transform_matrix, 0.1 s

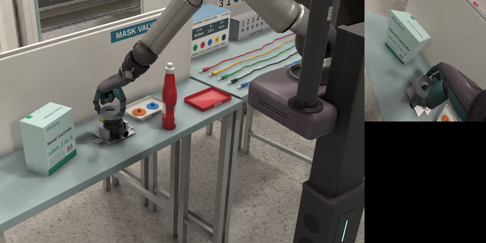R 473 437 1016, 0 0 -100, 72 70 0, 38, tips 15 10 124, 14 82 125, 6 45 62, -10 43 56, -22 42 51. Base. Camera -785 1077 1784, 70 -51 -50, -58 -81 3
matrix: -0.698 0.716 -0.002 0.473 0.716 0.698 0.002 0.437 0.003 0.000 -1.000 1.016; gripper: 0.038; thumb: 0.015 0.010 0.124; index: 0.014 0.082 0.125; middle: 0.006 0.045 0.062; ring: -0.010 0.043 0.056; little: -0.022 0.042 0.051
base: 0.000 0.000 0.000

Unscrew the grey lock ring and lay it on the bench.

matrix: -0.534 0.845 -0.002 0.454 0.845 0.534 0.002 0.451 0.003 -0.001 -1.000 1.016; gripper: 0.023; thumb: 0.016 0.031 0.121; index: 0.017 0.058 0.121; ring: -0.011 0.043 0.055
